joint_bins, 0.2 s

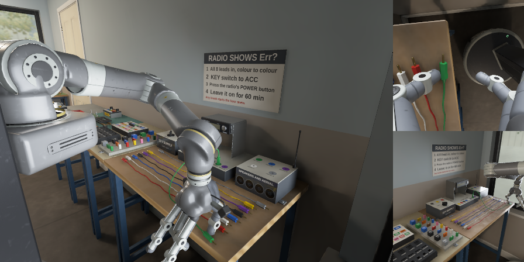R joints 5 98 -69 129 -41 -95 -74, 183 -360 876, 0 -1 -100, -82 57 -1, 64, tips 0 -45 169, 30 122 159, 0 43 172, -30 125 157. Torso joints 922. Base. Camera -263 -507 1323, 90 32 -29, 34 -94 1

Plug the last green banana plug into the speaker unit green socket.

128 128 128 127 128 128 129 108 128 128 128 128 128 128 128 128 128 128 128 128 128 128 128 128
